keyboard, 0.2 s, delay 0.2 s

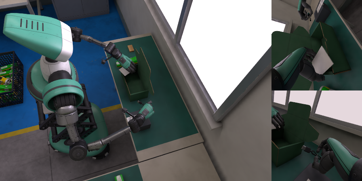R 111 1201 616, 10 81 58, 69 -48 55, 7, tips 17 30 106, 18 60 108, 6 44 66, -10 42 59, -22 40 54. L -4 1205 930, 39 87 31, -62 0 78, 69, tips 15 -2 125, 21 -84 126, 4 -87 126, -12 -81 121, -27 -83 109. Base. Camera 1323, 3 85 52, 100 -4 0

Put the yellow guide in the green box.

R> x3 L> d15 r3 s25 e7 x17 index -1 1 -1 middle 0 1 0 ring 0 1 0
